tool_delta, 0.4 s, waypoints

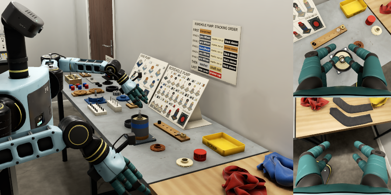R -24 467 724, 62 77 18, 27 0 -96, 56, tips 19 -36 131, 19 36 131, -19 36 131, -19 -36 131. L -18 511 1539, 65 76 -2, -4 0 -100, 28, tips 19 22 131, 19 -22 131, -19 -16 131, -19 14 131. Base. Camera 708, 0 30 95, 100 0 0

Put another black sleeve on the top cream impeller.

R500500500499500501501t500500500i500501500m500501500r500500500 L497502498499500500499t500500499i500499500m500513496r500487495 B500500500
